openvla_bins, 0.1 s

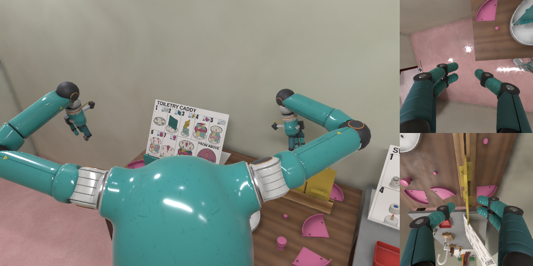R 397 74 1240, 31 88 36, 50 -47 72, 40, tips 0 -29 146, 12 28 146, -12 28 146. L -469 5 1216, -10 61 79, 74 57 -35, 30, tips 0 24 146, 12 -23 147, -12 -23 147. Base. Camera 1753, -3 -84 -55

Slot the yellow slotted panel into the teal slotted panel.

128 128 128 128 128 128 80 128 128 128 128 128 128 128 128 128 128 128 128 128 128 128 60 128 128 128 128 128 128 128 128 128 128 128 128
